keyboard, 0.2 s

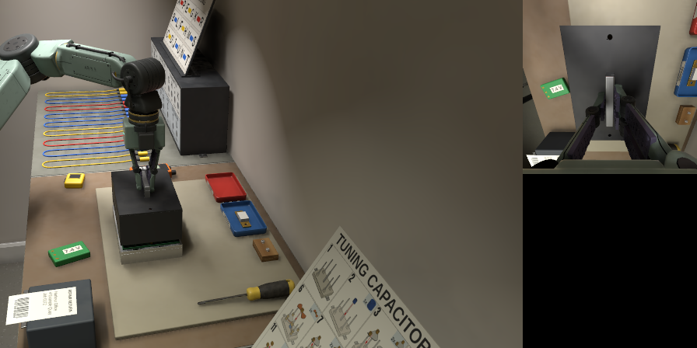R -220 595 1099, -1 100 0, 95 1 31, 11. Base. Camera 750, 3 45 89, 100 -7 0

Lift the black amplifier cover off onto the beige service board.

> r1 x11
